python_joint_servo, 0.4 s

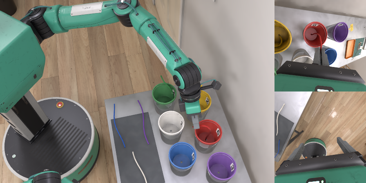R joints 92 41 -72 87 -90 109 -133, 644 -257 994, 0 0 -100, 0 -100 0, 110. L joints 107 27 -108 57 111 -64 61, 842 213 981, 37 -23 -90, 49 -77 40, 4. Torso joints 507. Camera 1005 -273 1996, -35 41 -84, 83 56 -7
right.servo_j([1.599, 0.712, -1.249, 1.524, -1.568, 1.909, -2.326])
right.gripper.move(0.110)
left.servo_j([1.865, 0.469, -1.891, 0.987, 1.929, -1.109, 1.073])
left.gripper.move(0.004)
torso.move(0.507)

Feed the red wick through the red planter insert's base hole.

left.servo_j([1.844, 0.489, -1.896, 1.046, 1.899, -1.070, 1.111])
left.gripper.move(0.000)
